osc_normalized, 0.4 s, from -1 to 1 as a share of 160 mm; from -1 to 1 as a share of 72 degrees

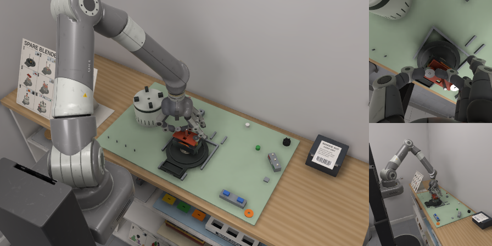R 518 -41 120, 0 0 -100, 44 -90 0, 20, tips 0 -24 158, 30 95 176, 0 20 160, -30 99 176. Base. Camera -338 -505 1197, 61 31 -73, 43 -90 -2

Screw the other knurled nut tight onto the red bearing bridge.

[0.002, 0.003, 0.001, 0.000, -0.002, 0.555, 0.59, 0.000, -0.027, 0.001, 0.000, 0.038, -0.018, 0.000, 0.031, 0.000, 0.000, 0.025, -0.010, 0.000, 0.000, 0.000]
